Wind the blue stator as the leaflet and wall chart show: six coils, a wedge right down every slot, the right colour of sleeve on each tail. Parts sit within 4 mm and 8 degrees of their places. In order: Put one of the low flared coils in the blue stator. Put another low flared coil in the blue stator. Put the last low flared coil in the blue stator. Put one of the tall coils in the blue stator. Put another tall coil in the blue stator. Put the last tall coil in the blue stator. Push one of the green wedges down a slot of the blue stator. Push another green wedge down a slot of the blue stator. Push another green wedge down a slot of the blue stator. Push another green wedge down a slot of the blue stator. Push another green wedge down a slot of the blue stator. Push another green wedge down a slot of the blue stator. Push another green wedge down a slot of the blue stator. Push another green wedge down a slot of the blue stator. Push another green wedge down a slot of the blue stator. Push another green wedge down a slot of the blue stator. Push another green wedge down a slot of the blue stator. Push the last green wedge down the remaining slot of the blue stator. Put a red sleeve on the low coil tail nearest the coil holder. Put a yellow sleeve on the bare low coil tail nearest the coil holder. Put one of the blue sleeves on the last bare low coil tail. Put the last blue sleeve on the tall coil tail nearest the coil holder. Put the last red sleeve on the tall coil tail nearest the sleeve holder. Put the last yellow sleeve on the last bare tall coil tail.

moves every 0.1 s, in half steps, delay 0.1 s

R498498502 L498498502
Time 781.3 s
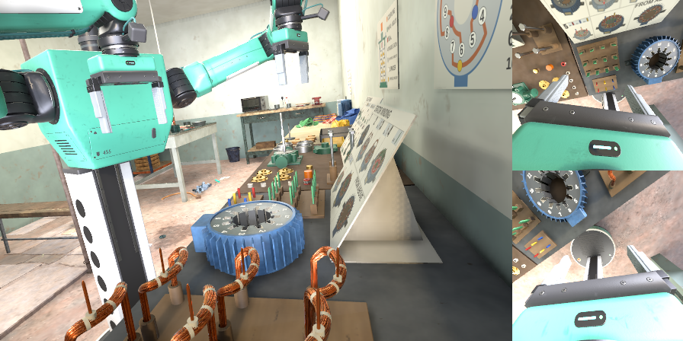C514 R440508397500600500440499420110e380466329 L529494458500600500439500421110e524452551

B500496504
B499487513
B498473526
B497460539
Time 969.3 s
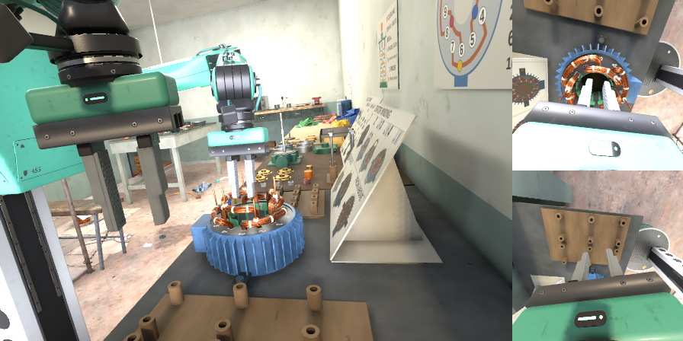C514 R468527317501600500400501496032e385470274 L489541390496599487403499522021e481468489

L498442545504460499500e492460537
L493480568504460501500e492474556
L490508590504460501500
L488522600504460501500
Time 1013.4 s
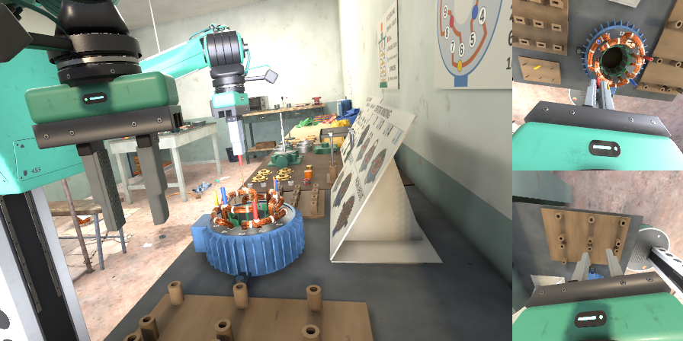C514 R468527317501600500400501496032e385470274 L489529412501600497475497403007e476455505

L500506502
hold
L497500503
hold
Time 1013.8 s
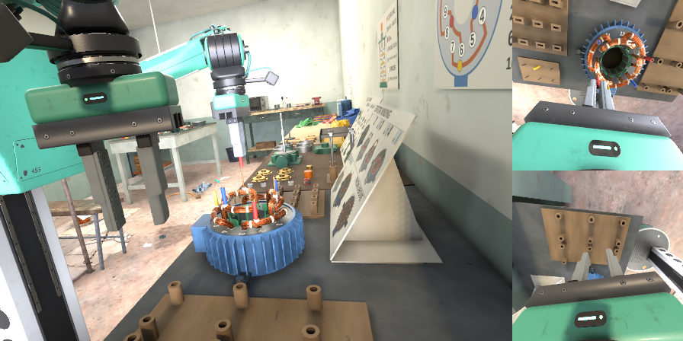C514 R468527317501600500400501496032e385470274 L489530412501600497475497403007e477455505

hold
L496502501
L496508501500500498500
L495510503
L497508503
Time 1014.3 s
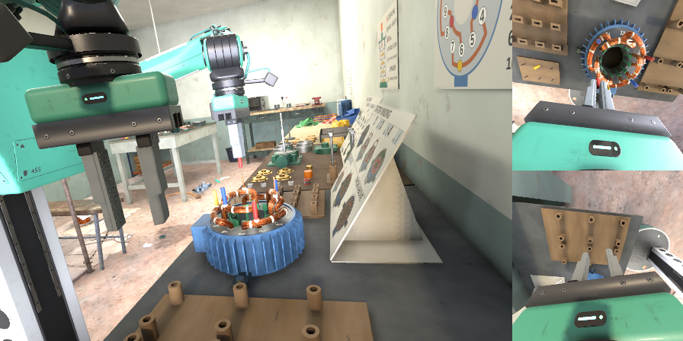C514 R468527317501600500400501496032e385470274 L488531412502600497475497403007e477456505

L498510502
L498512502e502502492
L498508502
L498502502
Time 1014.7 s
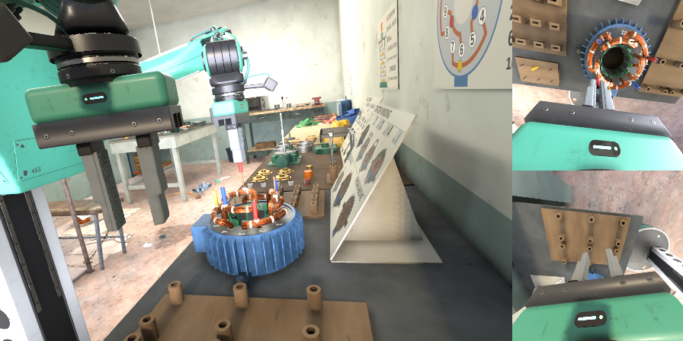C514 R468527317501600500400501496032e385470274 L488534412502600497475498403007e477456504

hold
hold
L500514502
L500530502
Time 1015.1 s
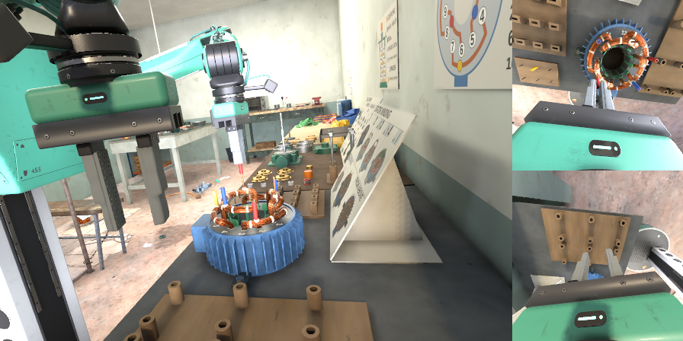C514 R468527317501600500400501496032e385470274 L488534412502600497475498403007e477456504

L500538500
L500536500
L500522500500500498500
hold
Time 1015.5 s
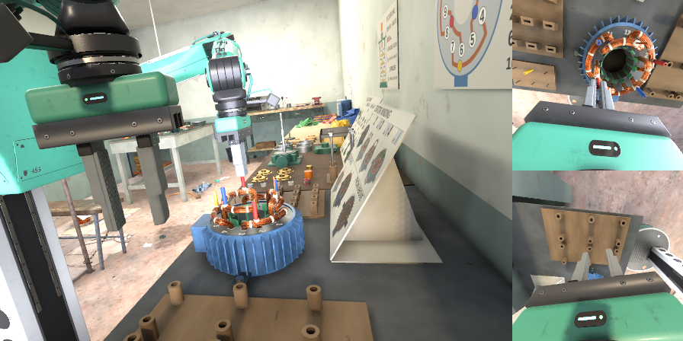C514 R468527317501600500400501496032e385470274 L489542412502600497475498403007e478460503

hold
L497498503
L497498503498500500514
hold
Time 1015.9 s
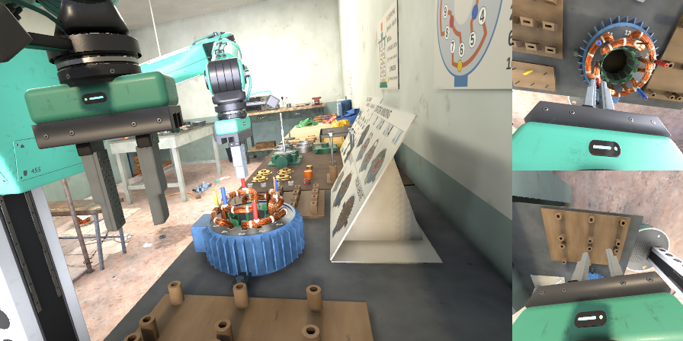C514 R468527317501600500400501496032e385470274 L489542412503600497475498403011e478460502

L500498502500500500500
hold
L498498502
L497494503
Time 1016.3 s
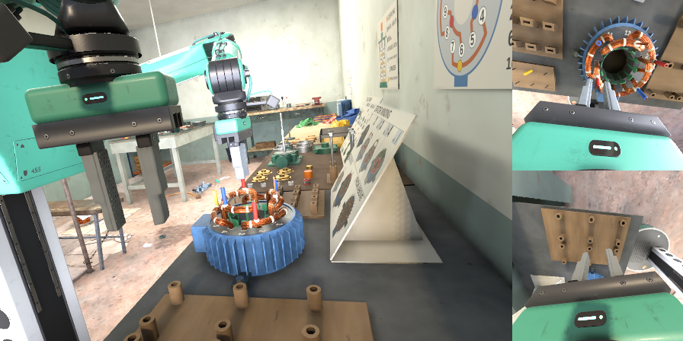C514 R468527317501600500400501496032e385470274 L489542412503600497475498403021e478461502

L497486503
L497458503
L498436510e490468510
L498460538500500500500e488478534
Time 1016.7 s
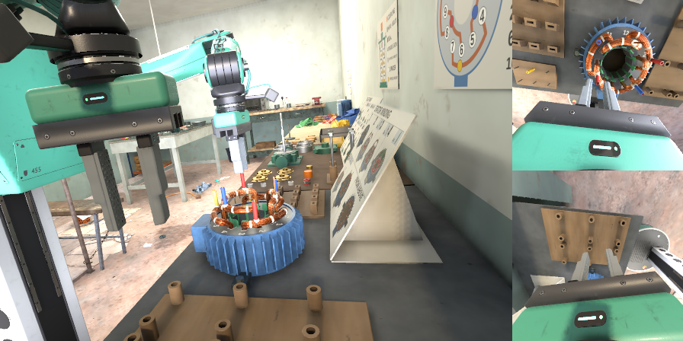C514 R468527317501600500400501496032e385470274 L488537412503600497475498403021e478459503

L496504573e489502561
L497538596502500502500e489524579
L498550604e484528582
L498556604e480532582
